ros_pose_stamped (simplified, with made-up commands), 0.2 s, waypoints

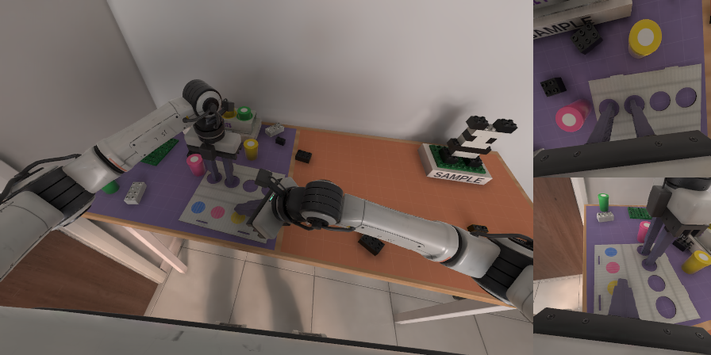R 409 100 27, 30 64 -71, 91 -42 0, 0. L 519 174 12, 0 0 -100, -17 -98 0, 35. Base. Camera 145 7 503, 62 6 -78, 10 -100 0
right_pose: {position: {x: 0.4088, y: 0.0998, z: 0.0268}, orientation: {x: -0.779, y: -0.498, z: -0.322, w: 0.205}}
right_gripper: {position: 0.0000}
left_pose: {position: {x: 0.5187, y: 0.1740, z: 0.0120}, orientation: {x: 0.996, y: -0.087, z: 0.000, w: 0.000}}
left_gripper: {position: 0.0354}
base: {forward: 0.0000, left: 0.0000, turn_left: 0.000}

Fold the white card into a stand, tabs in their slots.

right_pose: {position: {x: 0.4039, y: 0.0983, z: 0.0258}, orientation: {x: -0.779, y: -0.498, z: -0.322, w: 0.205}}
left_pose: {position: {x: 0.5177, y: 0.1739, z: 0.0120}, orientation: {x: 0.996, y: -0.087, z: 0.001, w: 0.000}}
left_gripper: {position: 0.0081}
